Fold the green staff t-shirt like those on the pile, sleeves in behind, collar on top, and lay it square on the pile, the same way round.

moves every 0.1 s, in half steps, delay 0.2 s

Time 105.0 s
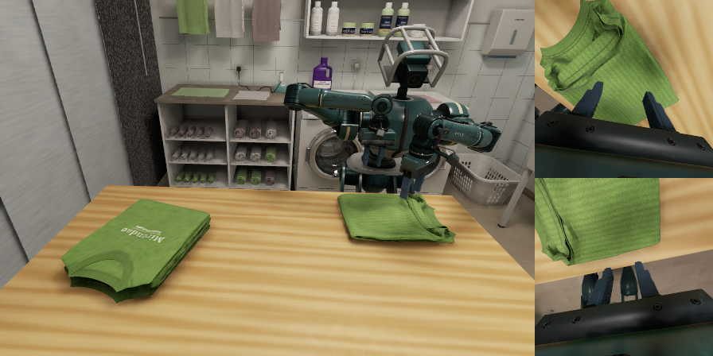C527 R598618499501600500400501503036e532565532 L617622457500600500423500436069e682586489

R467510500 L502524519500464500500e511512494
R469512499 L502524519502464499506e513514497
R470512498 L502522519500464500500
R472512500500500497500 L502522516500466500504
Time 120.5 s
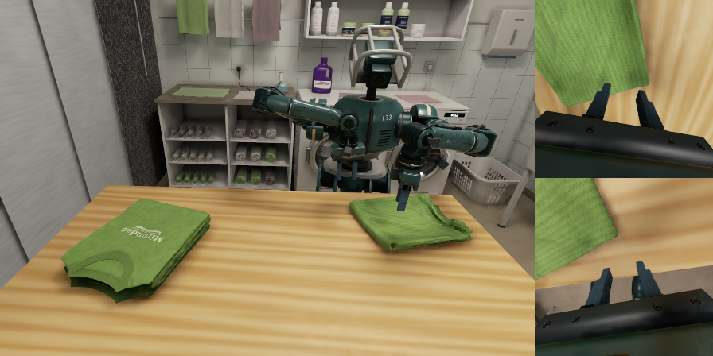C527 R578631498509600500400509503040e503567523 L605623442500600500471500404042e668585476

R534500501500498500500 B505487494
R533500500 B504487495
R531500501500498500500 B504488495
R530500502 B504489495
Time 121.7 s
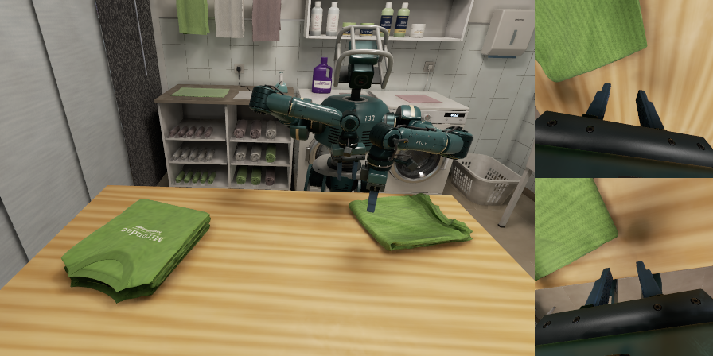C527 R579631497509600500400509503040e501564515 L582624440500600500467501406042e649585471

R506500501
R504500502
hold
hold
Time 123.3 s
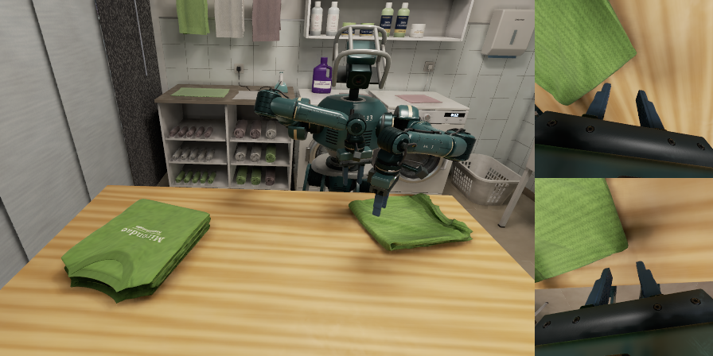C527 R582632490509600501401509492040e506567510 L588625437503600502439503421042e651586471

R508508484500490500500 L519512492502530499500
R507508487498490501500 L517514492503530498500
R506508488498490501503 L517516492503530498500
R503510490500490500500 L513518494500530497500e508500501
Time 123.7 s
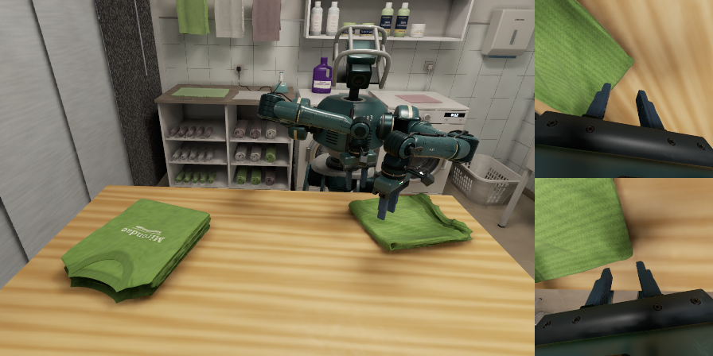C527 R584633486509600502402509485040e508569508 L593627435504600502423505436042e654588471

R501512494500492500500 L512518496500530497500
R500512497500494500500 L509518495502528499500
R502514499 L508520497502528499500
R500522500 L503520498502528499500
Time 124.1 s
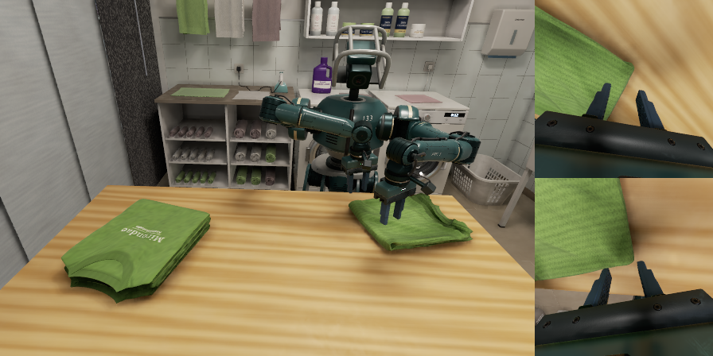C527 R585636483508600502403509478043e510571507 L596631433507600502411507456042e656589471

R498526501 L502522499502524499500
R500528500 L500530500502514499500
R500530500 L500536500
R500530500 L500540500
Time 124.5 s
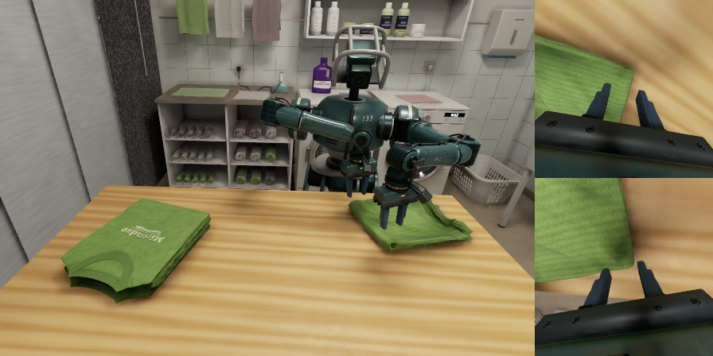C527 R585640483508600502403509477043e510573506 L597636433508600502404508475042e656591471

R500528500 L500544500500500500500
R501524502 L500542500
R500520500 L503538500
R500512500 L500522500
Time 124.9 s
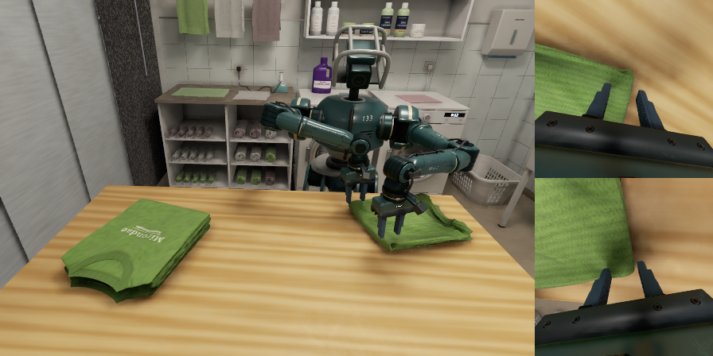C527 R585647483508600502403509477043e510576505 L597644433509600502403509477042e656596471

hold
L500498500
R500500500
hold
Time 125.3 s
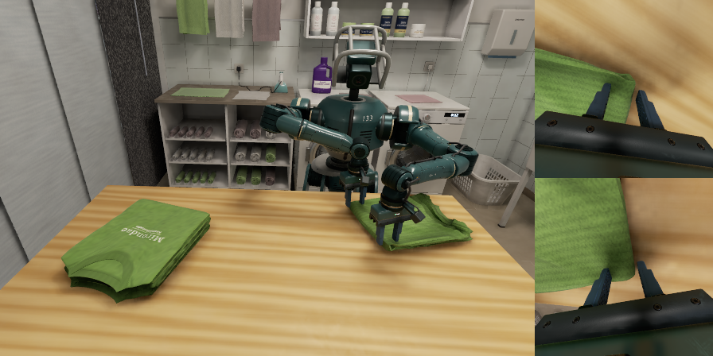C527 R585649483508600502403509477043e511577504 L597650433509600502403509477042e657598471

hold
R500502500 L500502500
R500506500 L500504500
R500508500 L500508500
R499508498 L499508498
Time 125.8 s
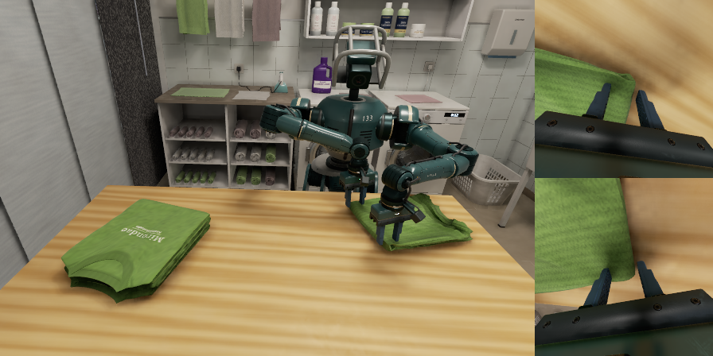C527 R585650483508600502403509477043e511577504 L597650433509600502403509477042e657598471

R499508498 L499508498
R499508498 L498508501
R500508500 L498508501
R500508500 L500508500
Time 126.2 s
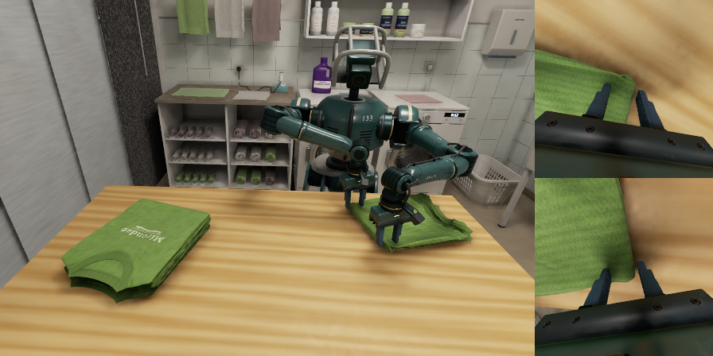C527 R585652483508600502403509477043e511578504 L597651433509600502403509477042e657599471

R500510500 L500510500
R500510500 L500510500
R500508500 L500508500
R500508500 L497508500
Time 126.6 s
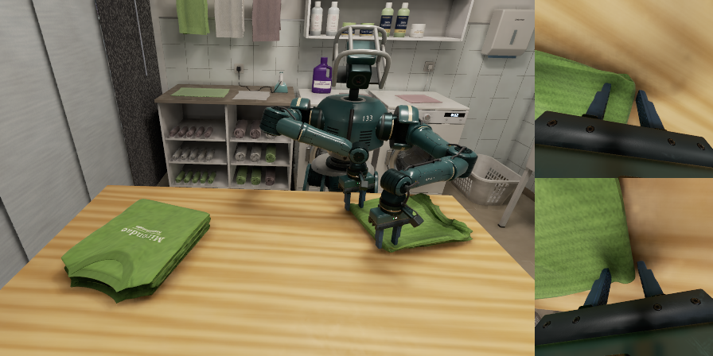C527 R585653483508600502403509477043e511579504 L597653433509600502403509477042e657600471

R499510498 L497508500e501498502
R499510498 L500510500e499494498
R500500500 L500500500e500502500
hold
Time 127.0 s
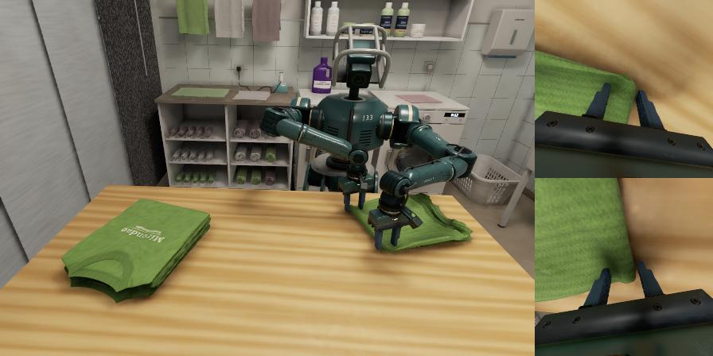C527 R585655483509600502403509477043e511580503 L597654433509600502403509477042e656600471

hold
R500502500
hold
hold
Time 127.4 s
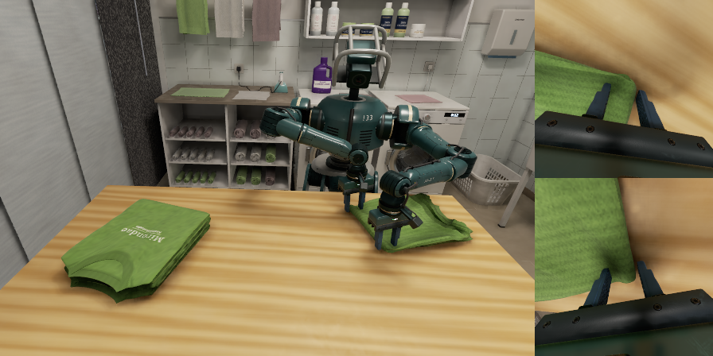C527 R585655483509600502403509477043e511580503 L597654433509600502403509477042e656600471

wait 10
R500502500 L500504500
R500504500
L500504500
R500504500 L500506500
hold
hold
R500506500 L500506500
R500506500500500500495 L500506500500500500496
R500504500 L502506499
R503504500500500500491 L503506500501500502490
L503506500
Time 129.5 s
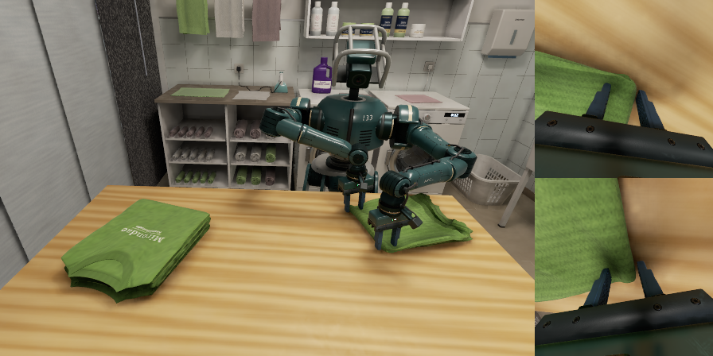C527 R585655483509600502403509477043e511580503 L597654433509600502403509477042e656600471

R502506499501500502494 L503508500500500503497
R503506500 L503508500
R503504500500500503494 L503506500500500500493
L503508500
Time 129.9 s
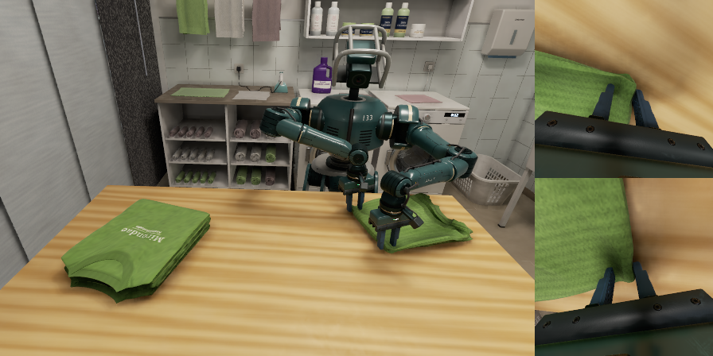C527 R586655483510600502403510477030e511580503 L598654433509600502403509477031e657600471

R501506502501500502495 L503508500500500500495
R503506500 L503506500
R502506499500500500495 L503506500501500502493
R501506502 L503506500
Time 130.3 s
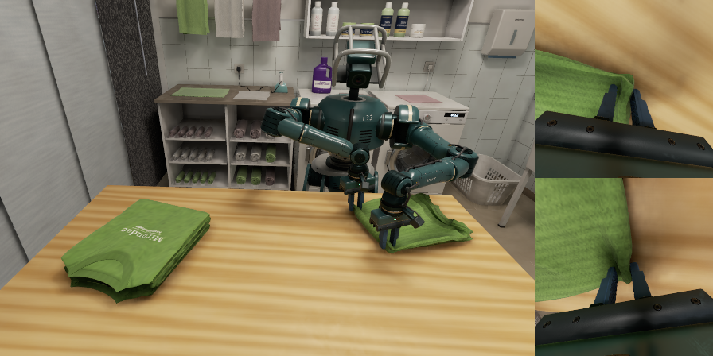C527 R586655484509600502403509477022e512580503 L598654433509600502403509477023e658600471

R501506502501500502493 L506508501500500500494
R503504500
R503506500500500500492 L506508501500500500493
R503506500500500500493 L507506499502500499493
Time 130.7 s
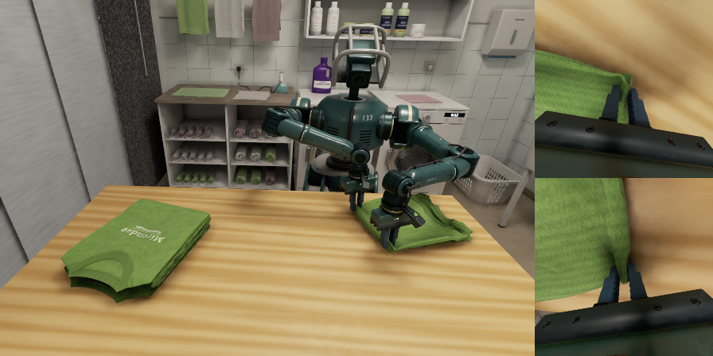C527 R587655484509600502403509477016e512580503 L599654433508600502403508477015e659600471

R504504502501500502494 L508506501502500499495
R504506502501500502494 L506508501500500500495
R503506500500500500494
R501506502500498500495
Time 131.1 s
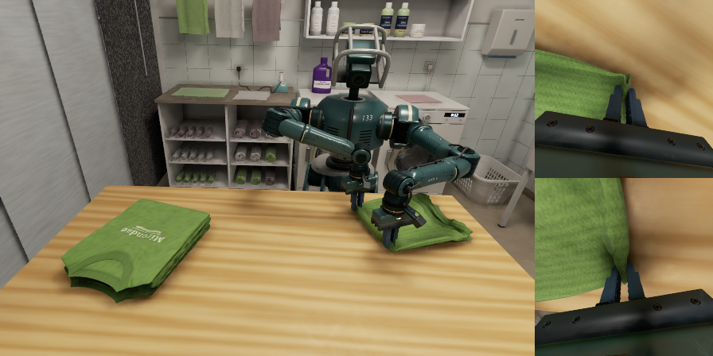C527 R588654484509600502403509477012e513580503 L599654433509600502403509477008e659600471

R501504502500498500495 L504506499
R500506500500500500495
R500506500 L503508500
R500506500501500502500
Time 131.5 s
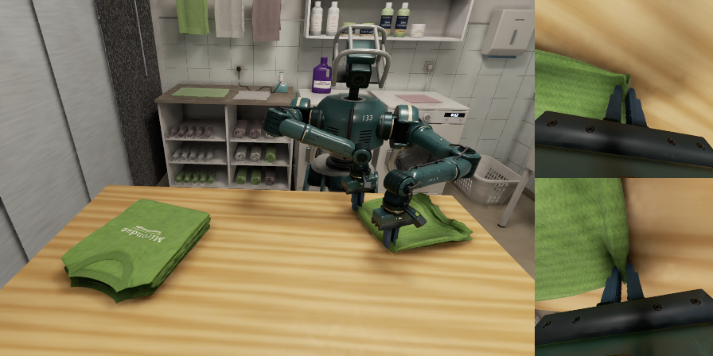C527 R588654484509600502403509477010e513580503 L600654433508600501403508477008e660601471

hold
hold
R501498502 L503502500503500500500
R503492500500500503500 L503496500
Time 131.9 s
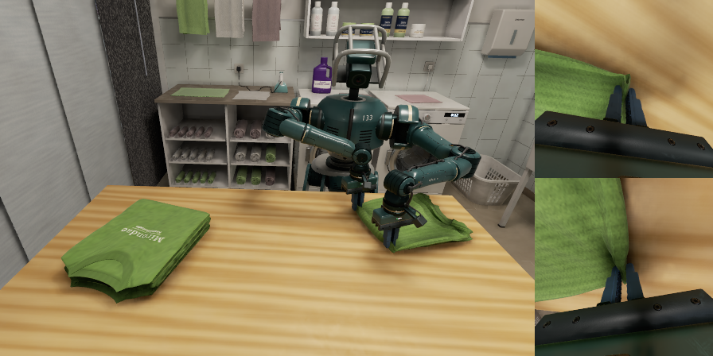C527 R588654484509600502403509477010e513580503 L600654433508600501403508477008e660601471

R503484500 L504486499501500502500
R503478500500500503500 L504478499
R500474500499500506500 L503472500500500503500
R500468500 L500468500498500504500
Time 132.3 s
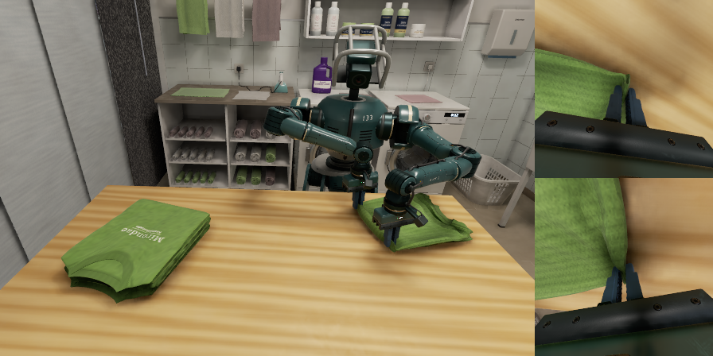C527 R588653484508600502403508477008e514579503 L600653434508600502403508477008e660600471

R503466500498500504500 L502466499498500504500
R503466500499500506500 L503466500498500504500
R503466500 L503468500499500506500
R501468502500500503500 L501470502
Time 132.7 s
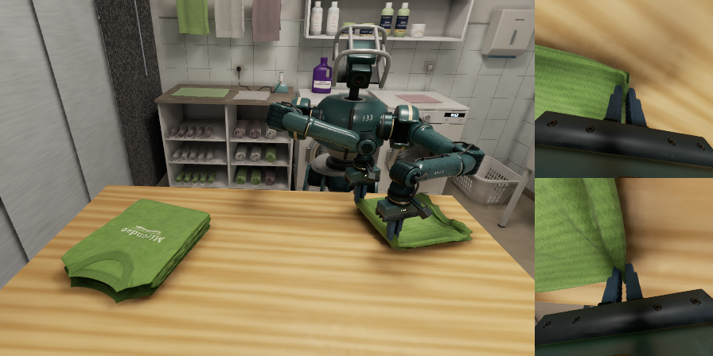C527 R589646484504600501403504477008e515575503 L601646433505600502403505477008e662598471

R501472502498500504500 L500472500500500503500
R503476500 L502474499500500503500
R502480499500500503500 L503480500500500503500
R500484500 L500486500
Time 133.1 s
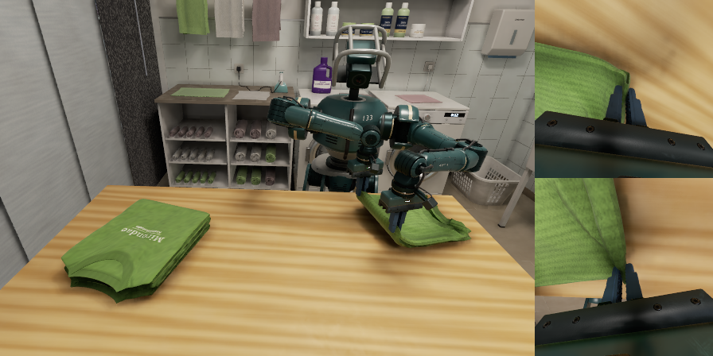C527 R589639484501600500403501477008e517571504 L601639434502600501403502477008e663595472

L500492500
hold
hold
hold
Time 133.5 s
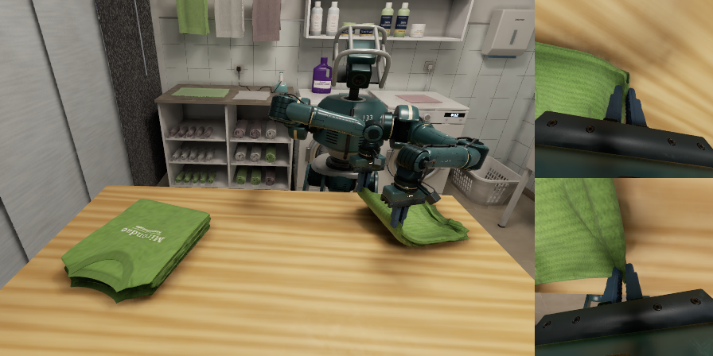C527 R589635484500600500403500477008e518569505 L601636434501600501403501477008e664594472

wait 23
R500494500501502502500 L500494500498500501500
R500488500500502503500 L500486500497500502500
R500482500 L500480500498500504500
R500478500500500503500 L498478501498500504500
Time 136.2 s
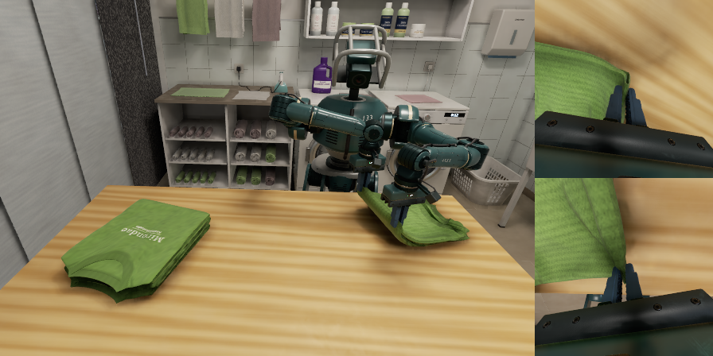C527 R589635484499600500403500478008e518569505 L601635434500600500403500477008e664594472

R499474498500500503500 L498476501
R497472500498500504500 L500472500498500504500
R497470500499500506500 L499470498499500506500
R500468500499498506500 L500468500499498506500e505482503
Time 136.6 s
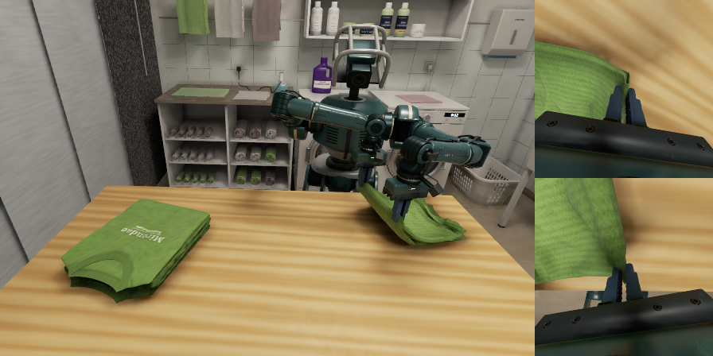C527 R589630484497600500403497478008e519566506 L601630434498600499403497477008e665592472

R499466498499498506500 L499464498499498506500
R496462498498500507500 L499462498499500506500
R496462498498500507500 L499462498498500507500
R497460500498498507500 L499460498498498507500
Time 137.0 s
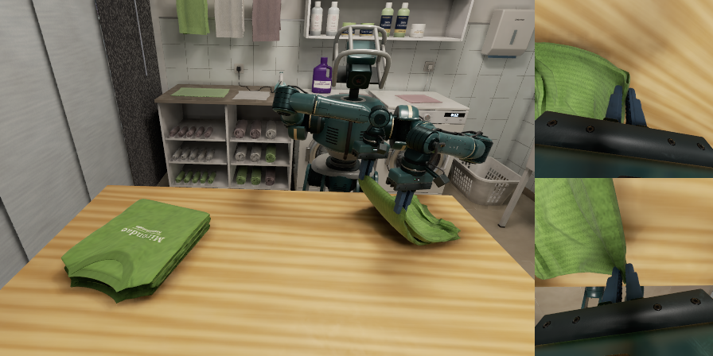C527 R589622484493600499403493477008e521563507 L601622433493600498403493476008e666589473

R497460500499498508500 L499460498498498507500
R496460498499498508500 L497460500498498507500
R496460498498498507500 L499460498499498508500
R495460497498498507500 L499460498499498508500
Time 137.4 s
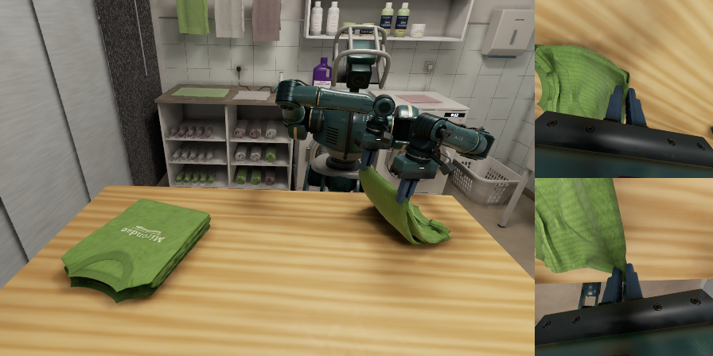C527 R588614483487599497404487476008e523558509 L601614433488599497404488476008e666586473

R495460497497498510500 L500460497496498508500
R493462495497498510500 L499462496496498508500
R493462495499498508500 L499462496499496508500
R493464495498496507500e513470520 L498464497499496508500e501480504
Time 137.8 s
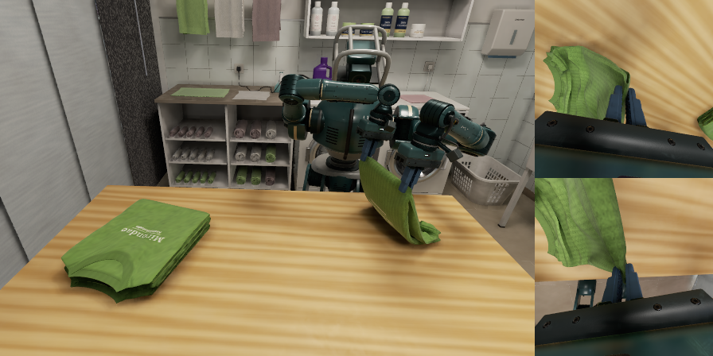C527 R587605483482598495405481475008e526554511 L601605433482598495405481475008e667583474

R493466495498496507500e517462528 L498466497498496507500
R493468495496496508500e515472522 L499468496496496508500
R493472495498496507500e514480514 L499470496498498507500
R493472495498498507500e512480516 L499474496498498507500
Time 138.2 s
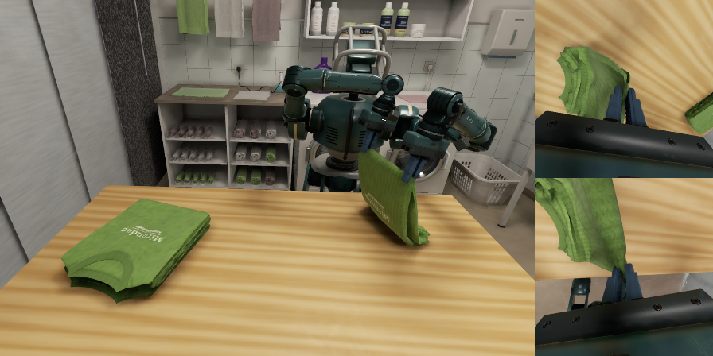C527 R585597482476597493407476473008e529548515 L600597432477597493407476472008e667579475

R493476495498498507500e514482517 L499476498498498507500
R495480497499498506500e512484516 L500478497498496504500
R495482497499498506500e511484514 L500482497498496504500
R498486497e510486513 L499486498
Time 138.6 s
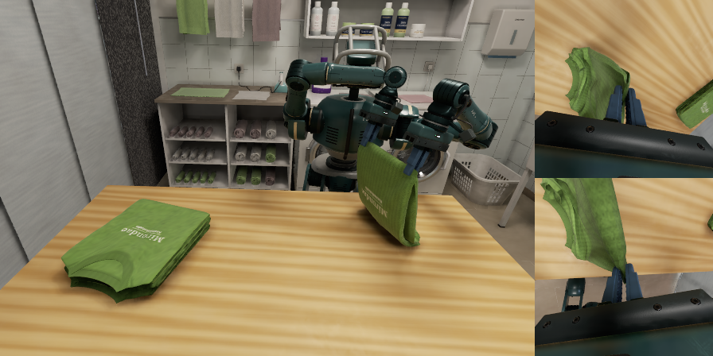C527 R584592480472596491409471471008e532544519 L600592431472596491409471471008e667577475

R499492498e505492509
L499498498
hold
L500500500
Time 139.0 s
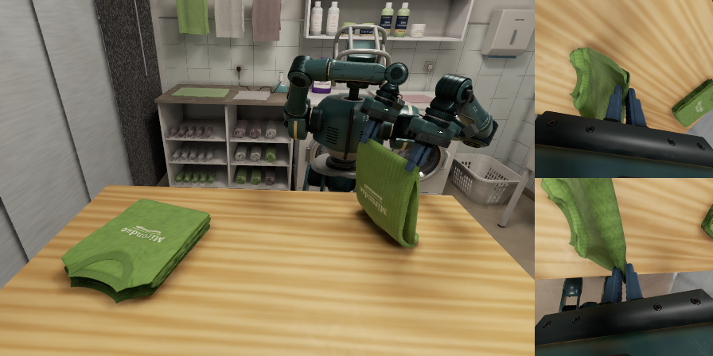C527 R584589480470595491410469470008e534541521 L600589431471595490410469470008e667576476

hold
R500494500 L500494500
R500482500e500484500 L500482500e500484500
R500470500e500466500 L500468500e503470500
R500458500e500456500 L500458500e503460500
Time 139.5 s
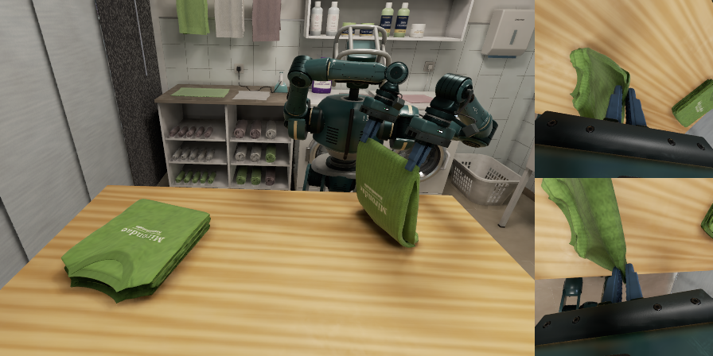C527 R583588480470595491410469471008e534541521 L600588431471595490410469470008e666576476

R500450500e501456502 L500452500e498454501
R500448500e502456503 L500448500e496452501
R501454502e501458502 L500452500e498456501
R501460502e500460500 L500458500e500460500
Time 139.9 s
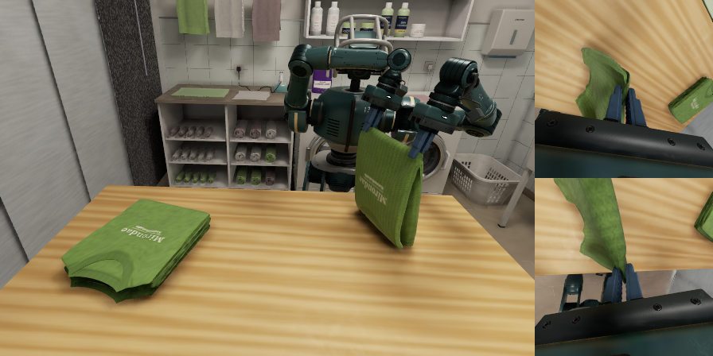C527 R583578480470595491410469471008e534533522 L600578431471595490410469470008e666567476

R500460500e500460500 L500460500e503462500
R500460500e500460500 L500460500e503460500
R500460500e500460500 L500460500e503460500
R500460500e500460500 L500460500e502460499
